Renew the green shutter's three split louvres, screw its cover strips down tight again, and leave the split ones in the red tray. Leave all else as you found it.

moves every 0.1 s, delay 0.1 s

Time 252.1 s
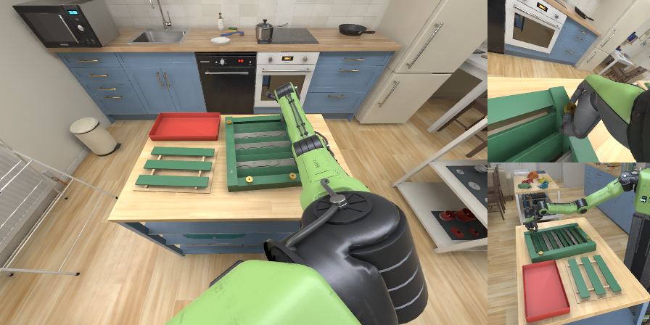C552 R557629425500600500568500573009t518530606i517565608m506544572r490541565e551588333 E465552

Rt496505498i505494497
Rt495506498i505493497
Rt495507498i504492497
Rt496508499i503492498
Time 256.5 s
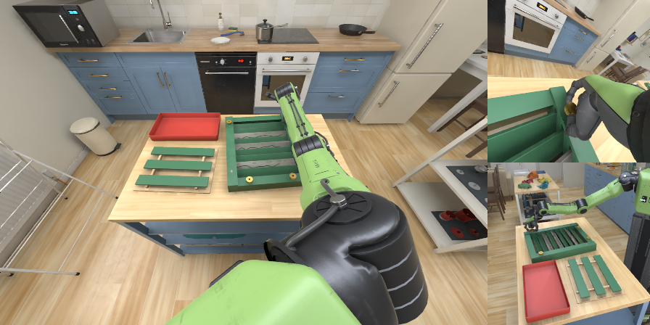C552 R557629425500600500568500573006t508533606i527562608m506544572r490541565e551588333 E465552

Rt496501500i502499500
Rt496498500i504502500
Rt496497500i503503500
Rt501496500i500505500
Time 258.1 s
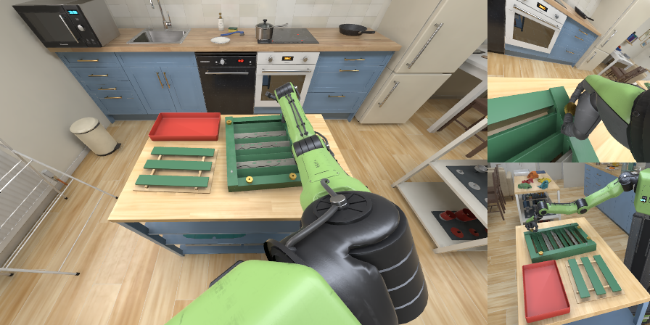C552 R557629425500600500568500573009t515531606i520565608m506544572r490541565e551588333 E465552

Rt495507498i504493498
Rt496508499i504492498
hold
Rt497502500i503498500
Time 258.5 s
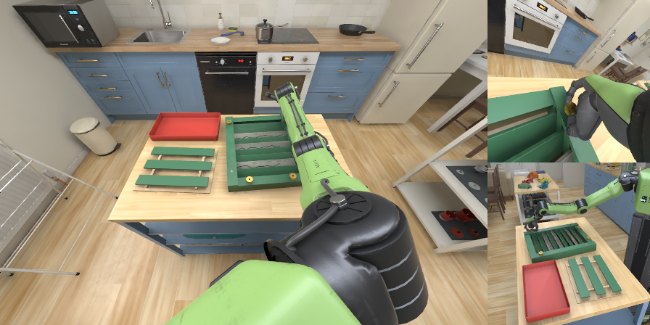C552 R557629425500600500568500573005t507533606i528561608m506544572r490541565e551588333 E465552

Rt497499500i503501500
Rt495497500i503503500
Rt498497499i501504499
Rt504496500i496505500
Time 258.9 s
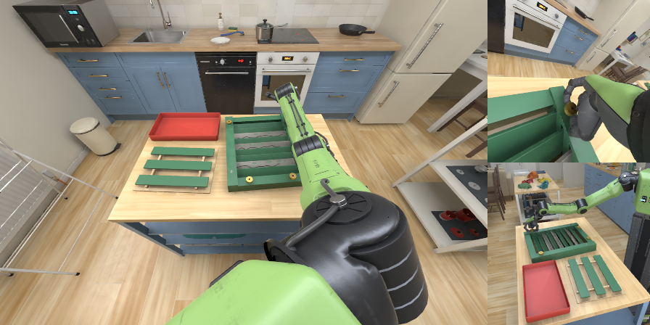C552 R557629425500600500568500573008t503531606i531564608m506544572r490541565e551588333 E465552

Rt511496500i490506500
Rt514497500i487504500
Rt511499500i491501500
Rt506502499i496497499
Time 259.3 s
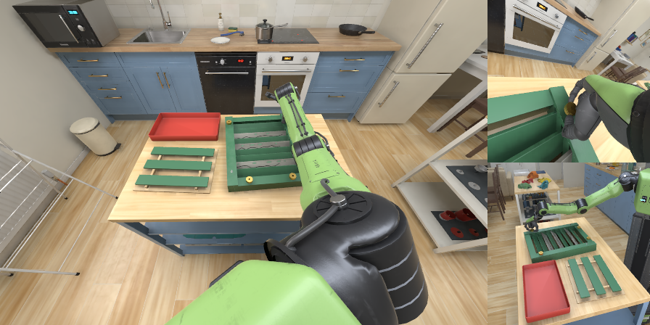C552 R557629425500600500568500573014t517527606i518569608m506544572r490541565e551588333 E465552

Rt502505499i500493499
Rt500507498i501492498
Rt498505499i501493499
hold
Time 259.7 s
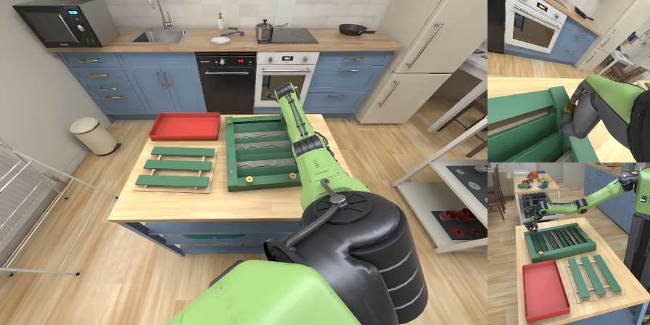C552 R557629425500600500568500573009t519530606i517565608m506544572r490541565e551588333 E465552

Rt497505499i503494498
Rt496505499i504494498
Rt495506498i505493497
Rt494507498i504493498
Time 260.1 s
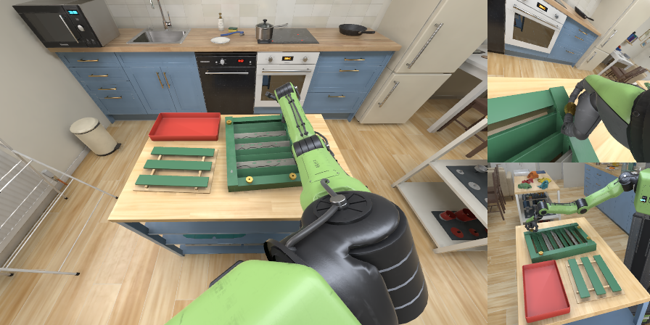C552 R557629425500600500568500573009t514531606i522564608m506544572r490541565e551588333 E465552

Rt495507498i503492498
Rt496508498i502492498
Ri501493498
Rt498501500i503500500
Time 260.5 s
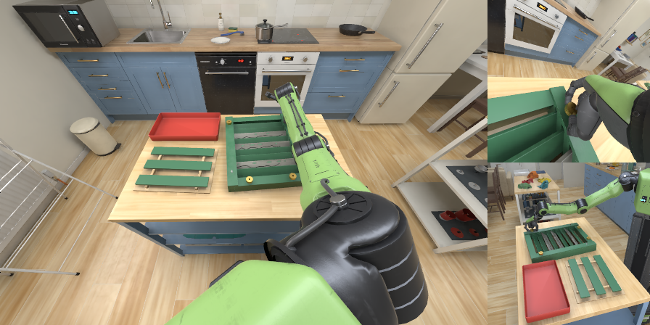C552 R557629425500600500568500573004t506534606i528560608m506544572r490541565e551588333 E465552

Rt497497500i504503500
Ri503504500
Rt502496500i499505500
Rt508496500i492506500
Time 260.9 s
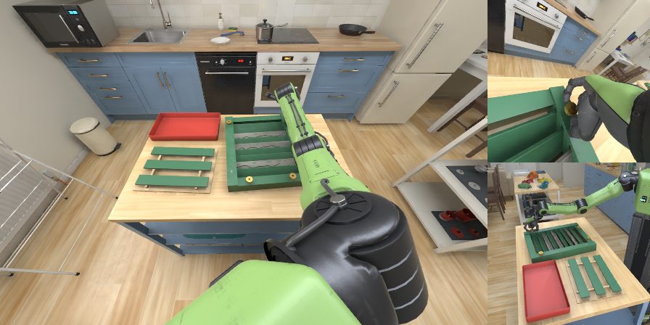C552 R557629425500600500568500573009t504531606i531565608m506544572r490541565e551588333 E465552

Rt513496500i487505500
Rt513497500i489503500
Rt508500499i494498499
Rt503504499i499494499
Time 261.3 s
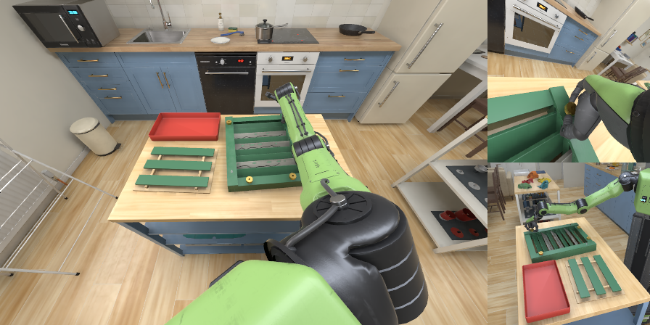C552 R557629425500600500568500573015t519527606i518569608m506544572r490541565e551588333 E465552

Rt500507499i501492498
Rt499506499i501493498
Rt498505499
Rt497505499i501495499
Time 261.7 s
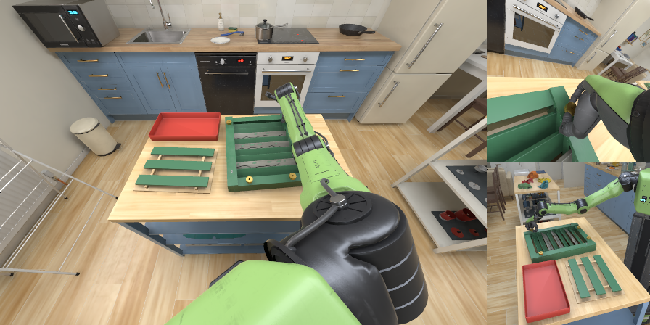C552 R557629425500600500568500573009t518530606i518565608m506544572r490541565e551588333 E465552

Rt496505498i503494498
Rt495506498i504494498
Rt496506499i505493498
Rt496507499i504493498
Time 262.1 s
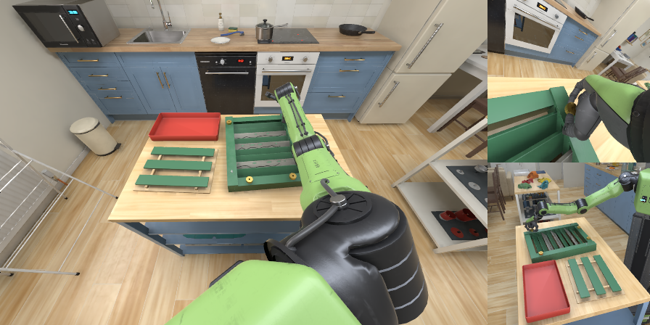C552 R557629425500600500568500573008t512531606i523564608m506544572r490541565e551588333 E465552

Rt497508499i503492498
Rt498508498i502493498
Rt497502500i503498500
Rt496499500i503502500
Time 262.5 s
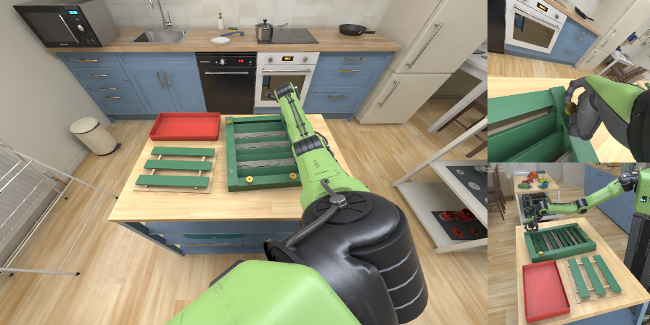C552 R557628425500600500568500573004t506534606i529560608m506544572r490541565e551588333 E465552

Rt497497500i503504500
Rt500497500i501504500
Rt506496500i495505500
Rt512496500i489505500
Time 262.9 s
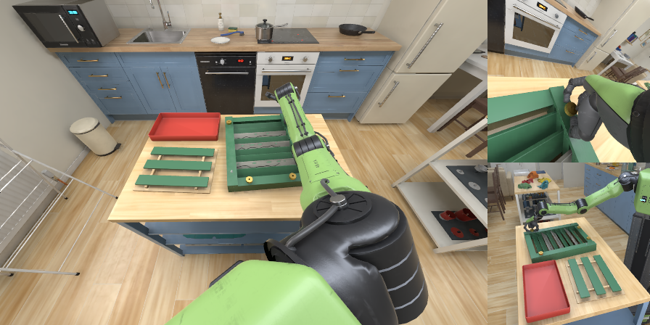C552 R557629425500600500568500573010t505530606i530565608m506544572r490541565e551588333 E465552

Rt513497500i487504500
Rt510499499i492501499
Rt505502499i497496499
Rt501506499i500492499
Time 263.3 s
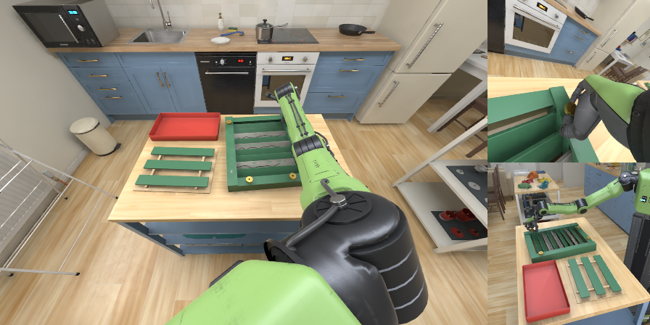C552 R557629425500600500568500573013t519528606i518568608m506544572r490541565e551588333 E465552

Rt500507499i501492499
Rt499505499
Rt498505499
Rt497505499
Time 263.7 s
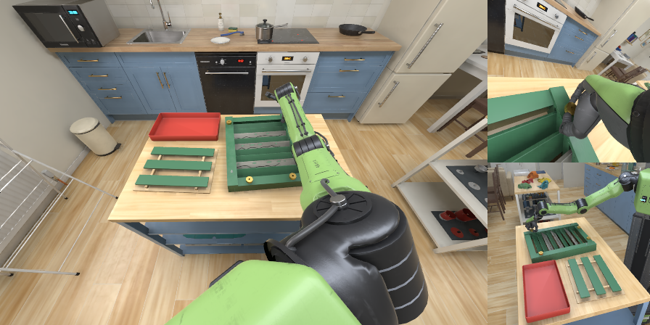C552 R557629425500600500568500573010t518530606i518565608m506544572r490541565e551588333 E465552

Rt497505498i503494497
Rt497505498
Rt497506498i504493498
Rt497506498
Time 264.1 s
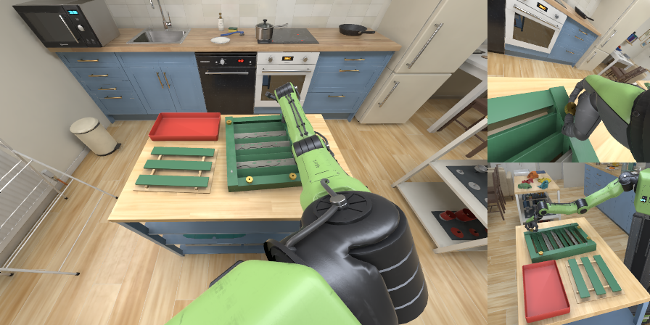C552 R557629425500600500568500573009t513530606i521564608m506544572r490541565e551588333 E465552

Ri502493498
Rt499506498
Rt498499500i502501500
Rt498498500i503504500
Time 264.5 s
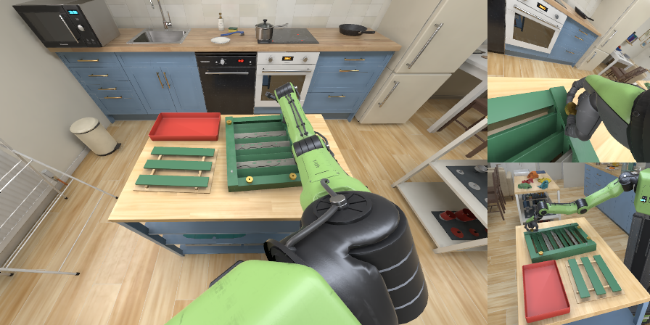C552 R557629425500600500568500573008t510531606i525563608m506544572r490541565e551588333 E465552

Rt499497500i502504500
Rt502498500i498504500
Rt506498500i493503500
Rt509498500i491502500
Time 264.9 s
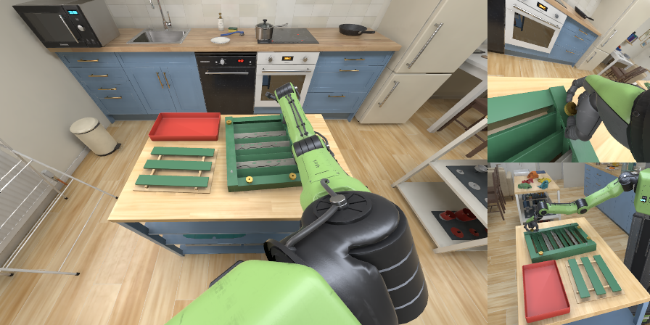C552 R557629425500600500568500573014t511528606i524569609m506544572r490541565e551588333 E465552

Rt508499500
Rt504502499i497497499
Rt502505499i500494499
Rt500507499i501491498
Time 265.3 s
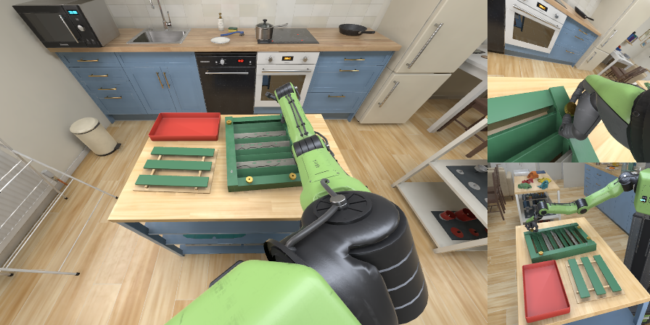C552 R557629425500600500568500573012t519529605i517566608m506544572r490541565e551588333 E465552

Rt499506499
hold
hold
Rt499504498
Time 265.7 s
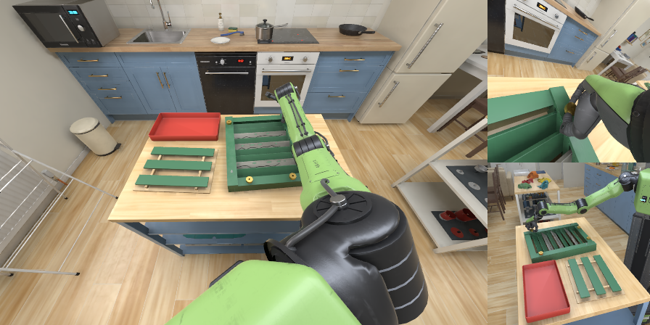C552 R557629425500600500568500573009t518530606i517565608m506544572r490541565e551588333 E465552

hold
Ri502495498
Rt499505499
hold
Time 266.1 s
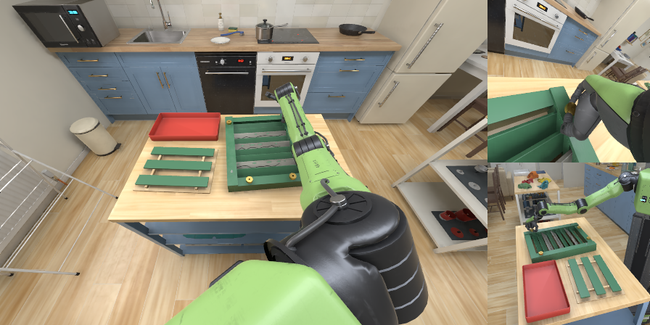C552 R557629425500600500568500573009t516530605i519565608m506544572r490541565e551588333 E465552

hold
Rt501504499
Rt500501499i500499499
Rt500497500i500504500
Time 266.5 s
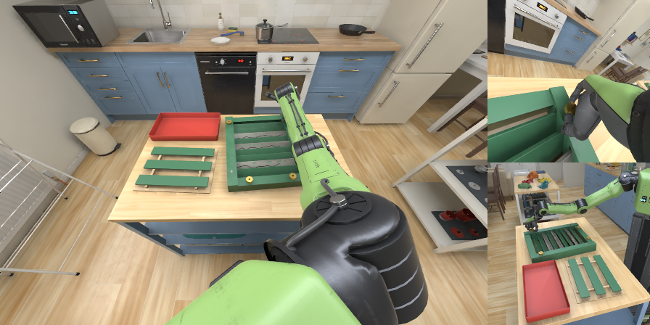C552 R557629425500600500568500573010t516530606i519565608m506544572r490541565e551588333 E465552

Rt500497500
Ri500503500
Rt501498500
Ri499501500
Rt502500500
Rt500499500
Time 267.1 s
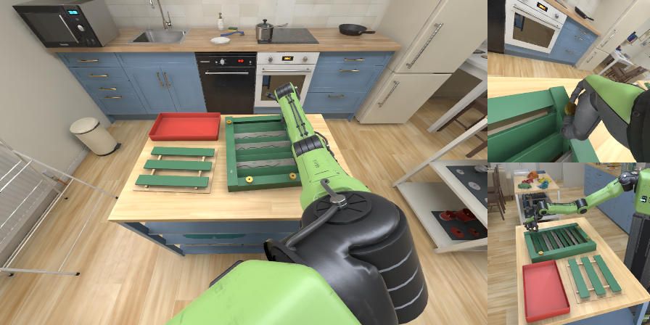C552 R557629425500600500568500573016t517526606i518570608m506544572r490541565e551588333 E465552

Rt500498501i499500500m500499503r500500501
hold
Rt501504501i500495500m500500502
hold
Ri500494500
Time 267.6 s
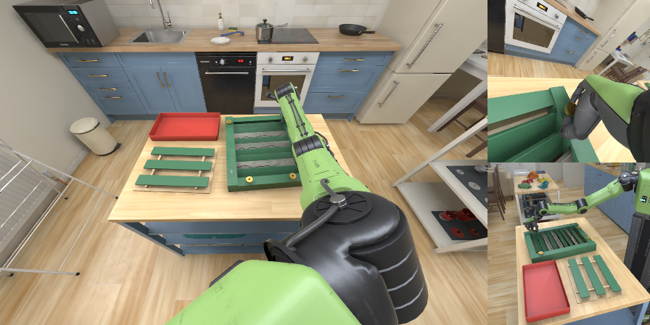C552 R557629425500600500568500573012t518528607i518566608m506544574r490541565e551588333 E465552

Rt500502499i500499499
Rt499499499i500498499
Rt500501498i501496498m500500498r500500499
Rt500504498i501493497m500500497r500500497
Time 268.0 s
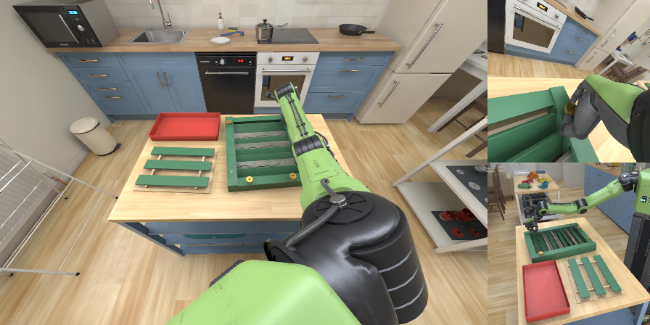C552 R557629425500600500568500573011t517528606i518565608m506544574r490541565e551588333 E465552

Rm500500497
Rt500505498i501493497m500500497r500500497
R499498499i501493498m500500497r500500497
R499496499m500500497
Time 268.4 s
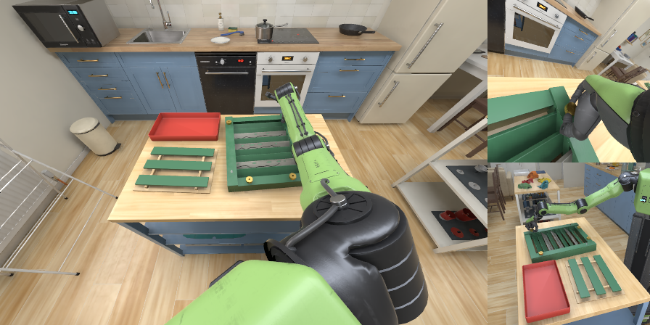C552 R557629425500600500568500573009t517530606i518564608m506544570r490541561e551588333 E465552

R500494499m500500497r500500497
R499493499m500500497
R500493500i501493497m500500497r500501497
R500494500
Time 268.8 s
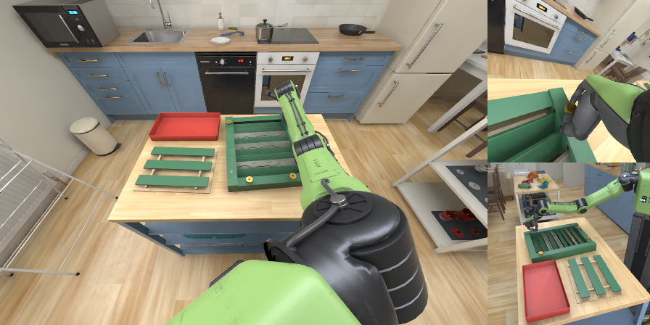C552 R557626425500600500568500573009t517530606i518564608m506544566r490541558e551588334 E465552

R500494500m500501497r500501498
R500493500500500500500
R500493499
R500493499
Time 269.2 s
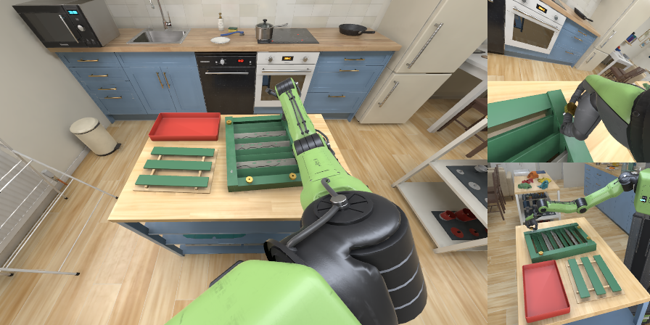C552 R557624425500600500569500573010t517530606i518564608m506545563r490542556e551587334 E465552

R500495500
hold
hold
R500500501
R498500509502496500500
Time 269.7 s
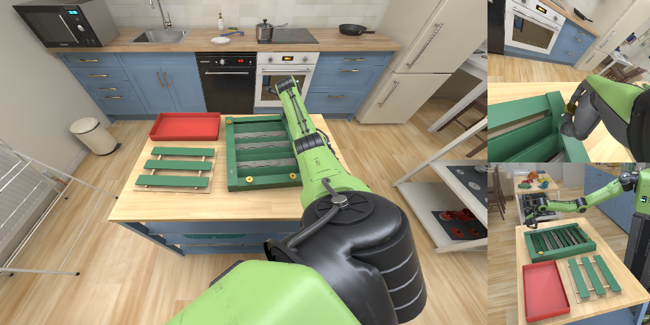C552 R557623425500600500569500573010t517530606i518564608m506545563r490542556e551586334 E465552

R493500517502491501500
R481504520501487501500
R469507519500484501500t501504499r500501499
R462511512500483499500
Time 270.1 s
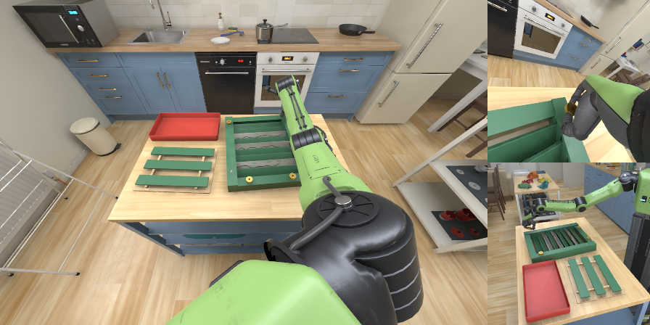C552 R552624432499600501558500582010t517530606i518564608m506545563r490542556e545582338 E465552

R463512506500484498500
R476514502500490499500
R490513501500496500500
R498510500
